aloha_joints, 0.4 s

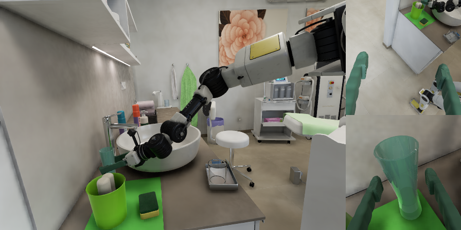R joints 99 40 -115 68 7 -46 -66, 843 -481 873, 87 -32 -37, -34 -94 0, 79. L joints 117 123 -53 130 -60 54 -94, 323 458 1273, 50 -64 -58, -74 -67 9, 124. Torso joints 457. Camera 627 198 1220, -9 -97 -22, -99 11 -7
[2.042, 2.145, -0.924, 2.263, -1.043, 0.937, -1.638, 1.00, 1.725, 0.702, -2.007, 1.180, 0.124, -0.801, -1.144, 0.64, 0.457]

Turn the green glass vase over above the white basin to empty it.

[2.043, 2.145, -0.925, 2.262, -1.042, 0.938, -1.639, 1.00, 1.710, 0.672, -1.995, 1.104, 0.112, -0.755, -1.133, 0.64, 0.457]
